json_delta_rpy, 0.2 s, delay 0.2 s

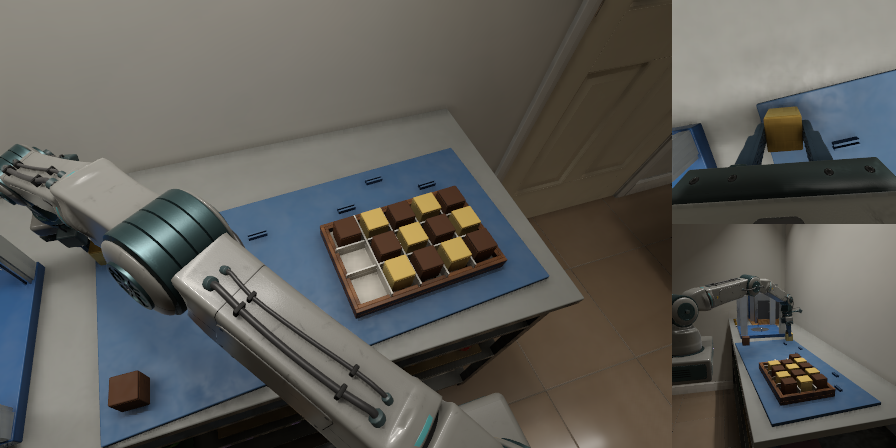R 644 434 56, 11 -2 -99, -11 -99 1, 43. Base. Camera 130 134 696, 54 -18 -82, -31 -95 1

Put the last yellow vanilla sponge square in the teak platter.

{"arm": {"position": {"x": -0.8, "y": -0.4, "z": 10.9}, "grip": 0.35}}
